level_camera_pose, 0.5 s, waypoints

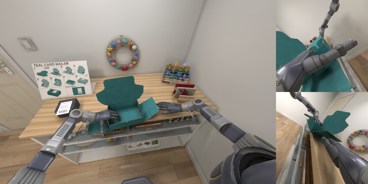R 209 622 433, -42 91 9, -88 -42 20, 29, tips 56 104 75, 27 143 97, 4 153 102, -18 145 97, -40 122 86. L -175 617 369, 44 88 16, -86 47 -21, 61, tips 123 -19 41, 22 -95 125, 10 -94 125, -13 -91 122, -31 -87 110. Base. Camera 1430, 0 67 74, 100 0 0
R552656358458591509412458520029t500500500i500500500m500500500r500500500l500500500 L456654342544588516414547479061t500500500i500500500m500500500r500500500l500500500 B500500500

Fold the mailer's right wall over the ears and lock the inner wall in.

R541645359458591504410458508029t499500500m500499502l500500499 L456657342542590514413544479057i499500500m501508501r501500500l500499500
